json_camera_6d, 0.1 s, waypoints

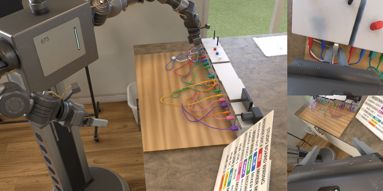R -171 64 1021, 55 16 82, 73 39 -56, 110. L 336 -268 1873, 31 74 60, 7 61 -79, 17. Base. Camera 1028, -6 -79 -62
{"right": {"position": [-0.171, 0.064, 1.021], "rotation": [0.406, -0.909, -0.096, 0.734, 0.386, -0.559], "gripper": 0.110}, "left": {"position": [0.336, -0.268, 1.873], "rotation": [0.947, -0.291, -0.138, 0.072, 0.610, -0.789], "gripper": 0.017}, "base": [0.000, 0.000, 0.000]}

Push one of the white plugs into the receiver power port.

{"right": {"position": [-0.170, 0.064, 1.021], "rotation": [0.410, -0.906, -0.102, 0.727, 0.392, -0.563], "gripper": 0.110}, "left": {"position": [0.344, -0.268, 1.873], "rotation": [0.947, -0.292, -0.138, 0.073, 0.610, -0.789], "gripper": 0.007}, "base": [0.001, 0.000, 0.001]}
